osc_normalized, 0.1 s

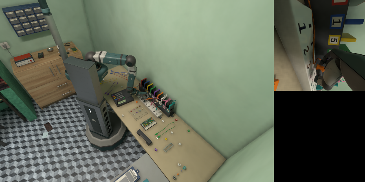R 174 -510 45, -34 -69 -65, 83 -54 14, 2, tips 14 35 106, 18 59 107, 7 45 63. Base. Camera -798 -753 1249, 64 24 -73, 37 -93 1

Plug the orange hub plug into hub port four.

[0.000, 0.000, 0.000, 0.000, 0.000, 0.000, 1.00, 0.000, 0.000, 0.000, 0.000, 0.000, 0.000, 0.000, 0.000, 0.000, 0.000, 0.000, 0.000]
